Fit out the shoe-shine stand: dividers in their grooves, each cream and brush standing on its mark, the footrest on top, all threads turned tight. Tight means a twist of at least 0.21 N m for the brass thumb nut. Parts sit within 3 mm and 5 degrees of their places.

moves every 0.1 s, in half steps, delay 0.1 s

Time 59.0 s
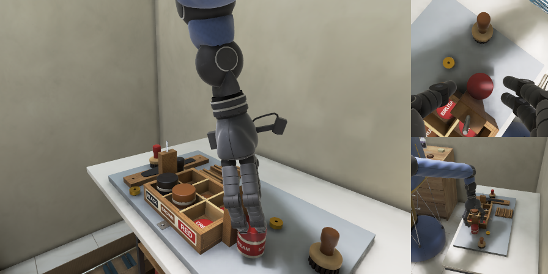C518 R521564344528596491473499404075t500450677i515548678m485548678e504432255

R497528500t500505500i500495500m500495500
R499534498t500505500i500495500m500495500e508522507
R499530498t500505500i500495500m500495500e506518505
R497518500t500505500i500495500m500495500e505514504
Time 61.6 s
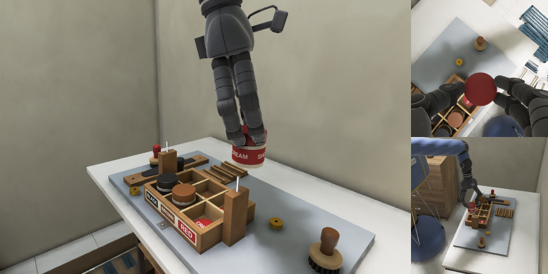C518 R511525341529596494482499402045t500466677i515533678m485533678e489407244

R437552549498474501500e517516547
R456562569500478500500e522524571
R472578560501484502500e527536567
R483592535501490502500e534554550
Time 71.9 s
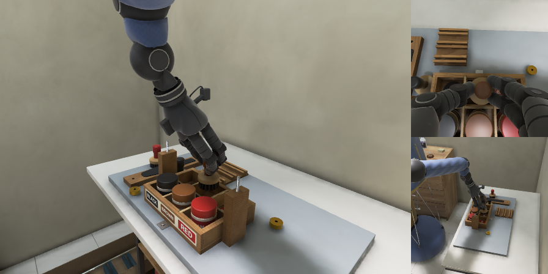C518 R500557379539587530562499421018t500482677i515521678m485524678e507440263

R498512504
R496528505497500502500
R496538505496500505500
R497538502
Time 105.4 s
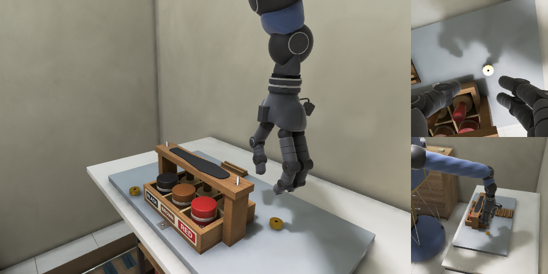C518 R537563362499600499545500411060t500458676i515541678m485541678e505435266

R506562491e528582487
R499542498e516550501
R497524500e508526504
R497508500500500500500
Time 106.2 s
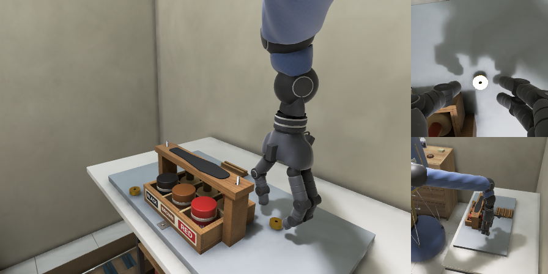C518 R539576360500600499551499414060t500458676i515541678m485540678e509447264

R496516501m500496500e509536496
R497516500t500505500i500495500m500496500e509536498
R498518501t500505500i500495500m500496500
R498516501t500505500i500495500m500496500
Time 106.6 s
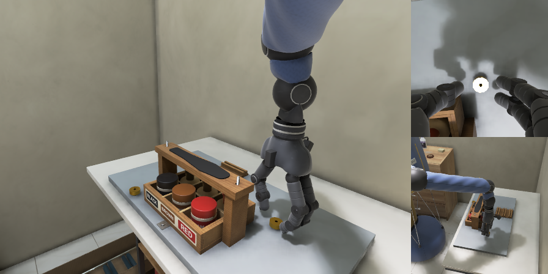C518 R539580360500600500551500414049t500464676i515535678m485536678e510453263

R496514501t500505500i500495500m500496500
R496512501t500505500i500495500m500496500
R497506500t500505500i500495500m500496500
Rt500504500i500495500m500496500
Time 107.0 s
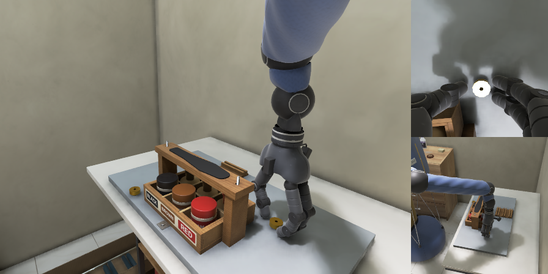C518 R539583360500600500551500414037t500470676i515529678m485531678e511454263

Rt500504500i500495500m500496500
Rt500504500i500495500m500496500
Rt500504500i500495500m500496500
Rt500504500i500494499m500496500
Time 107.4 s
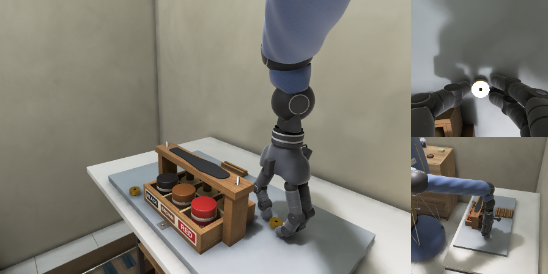C518 R539583360500600500551499414029t500475676i515527678m485526678e511454263

Rt500501500i500494499m500496500
Rt500499500i500494499m500496500
Ri500495500m500500501
Ri500499500m500501500
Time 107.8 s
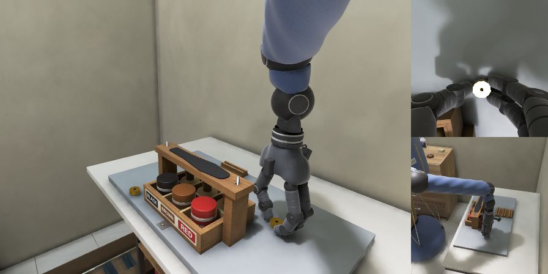C518 R539583360500600500551500414023t500477676i515522678m485523678e511454263

Rt500504499i500499500m500498500
Rt500509497i500495498m500494498
R498490501t500512496i500492497m500491497
R498478501
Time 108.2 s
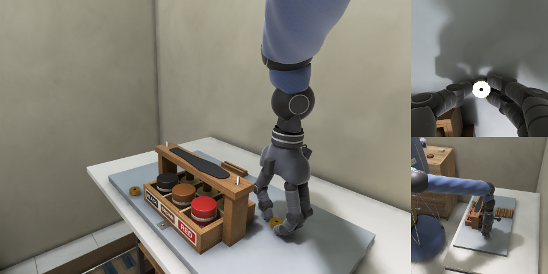C518 R539583360500600500551500414020t500479676i515521678m485522678e511454263

R497456500i500491497
R496440501
R494420499
R493408498500498500500e485444496
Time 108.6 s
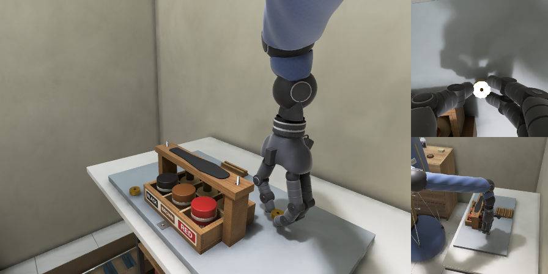C518 R539574360500600500551500414019t500479675i515521677m485521677e509448261

R482402493500490500500e481436491
R470404490498482501500e481442484
R454414482497472500500e483452473
R439426475497462500500e482456466
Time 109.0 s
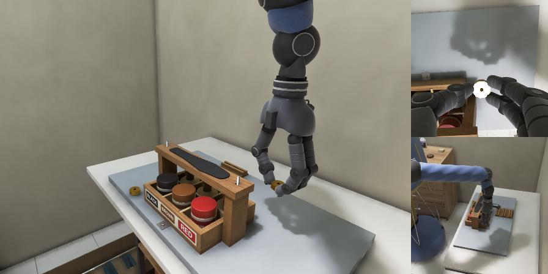C518 R535554358500600500559500419019t500479675i515521677m485521677e505435256

R426442470498454501500e483462460
R420456469498452501500e485470459
R429474470498458501500e490482465
R443490477498466501500
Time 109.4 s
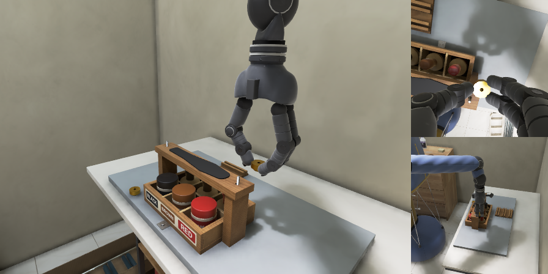C518 R520543352501600500582499442019t500479675i515521677m485521677e501427247

R466504488500478503500
R484512495500490503500
R494510499
hold
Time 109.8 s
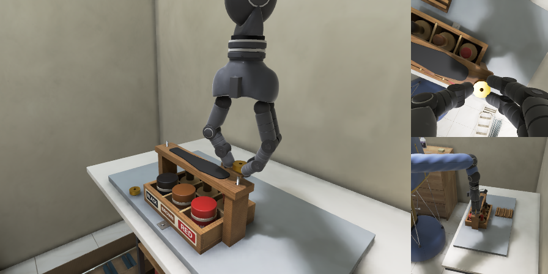C518 R514545349500600500589500454019t500479675i515521677m485521677e501428245

hold
hold
hold
R496500501
R496502501502500499500
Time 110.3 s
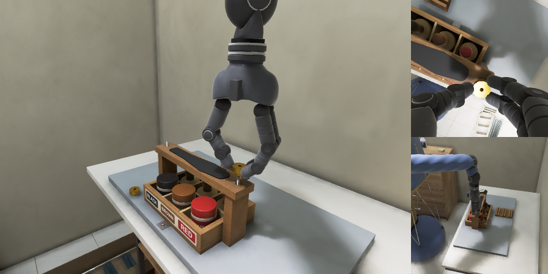C518 R514545349500600500589500454019t500479675i515521677m485521677e501428245

R497504502503500498500
R497504502
R496504501
R497504500
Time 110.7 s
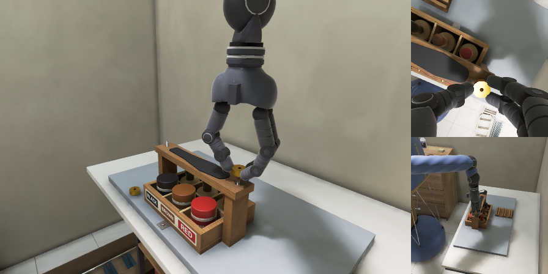C518 R514547350501600501589500454019t500479675i515521677m485521677e502429244

R497502500
R497502500
hold
hold
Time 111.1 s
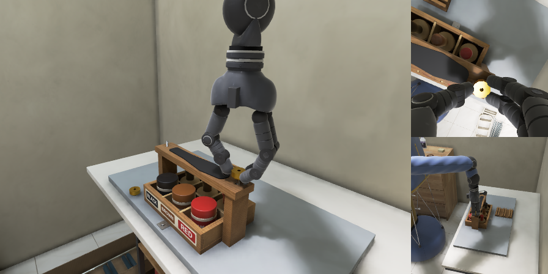C518 R514548350501600501589500454019t500479675i515521677m485521677e502430244

hold
R496500501
R497504500502500499500
R498506501
R498506501502504499500
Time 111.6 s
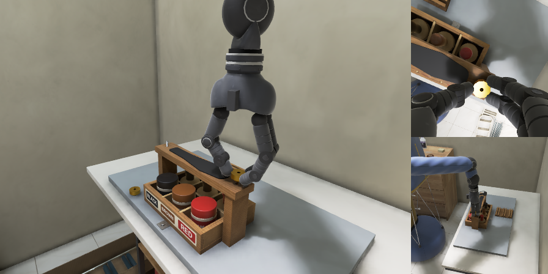C518 R514549349501600502589500454019t500479675i515521677m485521677e502431244

R497502502502526499500
R498498501500552500500e504508502
R500496503500576500500
R500496503500590500500
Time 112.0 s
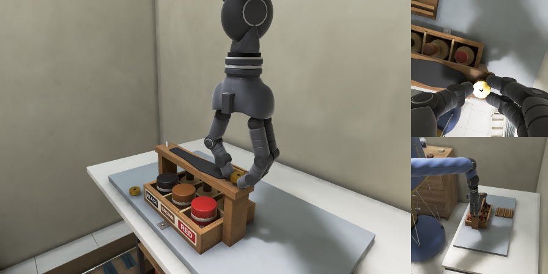C518 R514550350502600501568500427019t500479676i515520677m485521677e503432244

R501496502500596500500e506516505
R501496502500598500500
R501494502500600500500
R503496500500600500500e506514508
